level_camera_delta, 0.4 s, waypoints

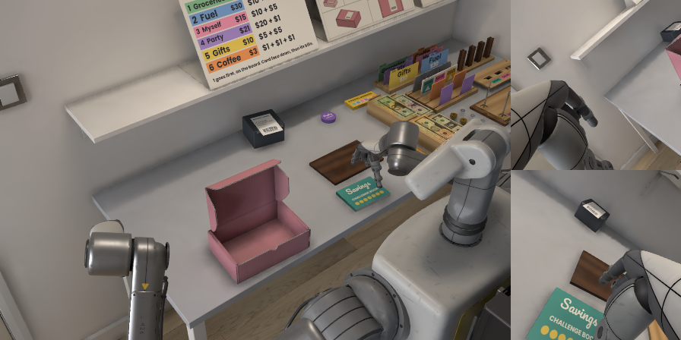R 303 1091 1306, -2 100 3, -46 -3 89, 74, tips 9 -10 133, 16 112 134, 7 47 80, -11 43 72. L -319 901 812, -8 97 21, 35 23 -91, 34, tips 13 -16 134, 16 -85 135, 7 -47 80, -11 -43 71. Base. Camera 1198, -2 63 77, 100 3 0

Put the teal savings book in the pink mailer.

R513507507498506499501t500500500i500500500m500500499r500500500 L500500500500500500501t499500500i500500500m500501500r500500500 B500500500
